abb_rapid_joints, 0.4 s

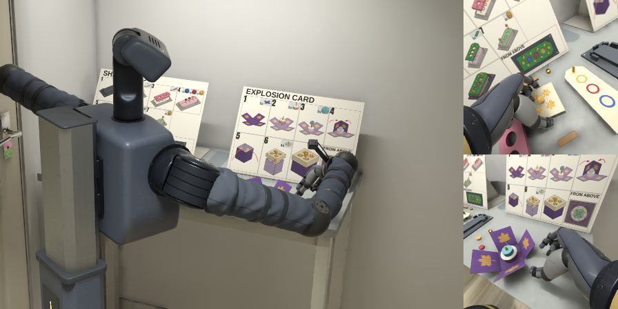R joints 64 21 -55 60 96 -64 -2, 638 -22 60, -37 49 -79, 80 60 0, 30, tips 15 15 125, 15 78 125, 6 43 74, -10 40 66, -21 39 60. L joints 51 109 -81 116 68 -21 53, 390 504 18, 11 -25 -96, -92 -39 0, 47, tips 15 -4 124, 16 -88 126, 6 -44 70, -10 -40 62, -21 -39 57. Torso joints 652. Base. Camera -809 -1343 921, 62 70 -36, 76 -65 4
T_ROB_R: MoveAbsJ [63.9,21.0,-55.0,60.3,95.8,-63.7,-1.6], vmax, fine, tool0;
T_ROB_R: g_MoveTo 30.5;
T_ROB_R: Set_thumb [15.3,15.3,124.7];
T_ROB_R: Set_index [15.2,78.0,125.4];
T_ROB_R: Set_middle [6.3,43.5,74.2];
T_ROB_R: Set_ring [-9.7,40.0,66.4];
T_ROB_R: Set_little [-21.4,38.8,59.8];
T_ROB_L: MoveAbsJ [50.7,109.4,-81.3,116.0,68.3,-20.7,53.1], vmax, fine, tool0;
T_ROB_L: g_MoveTo 47.4;
T_ROB_L: Set_thumb [15.1,-3.6,124.5];
T_ROB_L: Set_index [15.8,-88.4,125.6];
T_ROB_L: Set_middle [6.5,-43.5,70.1];
T_ROB_L: Set_ring [-9.6,-40.4,62.2];
T_ROB_L: Set_little [-20.8,-39.5,56.6];
Set_torso [652.3];
Set_base [0.0,0.0,0.0];

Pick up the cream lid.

T_ROB_R: g_MoveTo 30.3;
T_ROB_R: Set_thumb [15.1,15.5,124.7];
T_ROB_R: Set_index [15.2,77.8,125.4];
T_ROB_R: Set_middle [6.3,43.7,74.7];
T_ROB_R: Set_little [-21.2,38.9,60.0];
T_ROB_L: MoveAbsJ [50.6,109.7,-80.6,116.2,69.4,-21.1,52.3], vmax, fine, tool0;
T_ROB_L: g_MoveTo 32.5;
T_ROB_L: Set_thumb [16.4,-28.4,122.5];
T_ROB_L: Set_index [17.3,-63.9,123.5];
T_ROB_L: Set_middle [6.5,-43.6,66.0];
T_ROB_L: Set_ring [-9.6,-40.4,58.2];
T_ROB_L: Set_little [-20.8,-40.0,53.6];
